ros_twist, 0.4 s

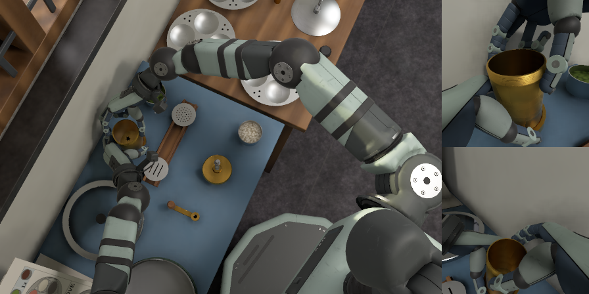R 612 -5 90, -34 51 -79, 83 55 0, 64, tips 13 0 105, 20 76 105, 5 78 105, -9 34 55. L 608 -2 16, 13 -66 -74, -98 -20 1, 64, tips 12 0 105, 19 -76 106, 6 -77 105, -9 -36 46. Base. Camera 252 124 1272, 13 -19 -97, -80 -61 1

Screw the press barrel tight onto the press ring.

right_twist: {linear: {x: 0.000, y: -0.002, z: 0.001}, angular: {x: 0.01, y: 0.01, z: 0.20}}
right_gripper: {position: 0.058}
right_thumb: {thumb_x: 0.001, thumb_y: -0.008, thumb_z: 0.000}
right_index: {index_x: 0.000, index_y: -0.015, index_z: 0.000}
right_middle: {middle_x: 0.000, middle_y: -0.016, middle_z: 0.000}
right_ring: {ring_x: 0.000, ring_y: 0.000, ring_z: 0.000}
left_twist: {linear: {x: 0.000, y: 0.000, z: 0.000}, angular: {x: 0.00, y: 0.00, z: 0.00}}
left_gripper: {position: 0.049}
left_thumb: {thumb_x: 0.000, thumb_y: 0.000, thumb_z: 0.000}
left_index: {index_x: 0.000, index_y: 0.000, index_z: 0.000}
left_middle: {middle_x: 0.000, middle_y: 0.000, middle_z: 0.000}
left_ring: {ring_x: 0.000, ring_y: 0.000, ring_z: 0.000}
cmd_vel: {linear: {x: 0.000, y: 0.000}, angular: {z: 0.000}}
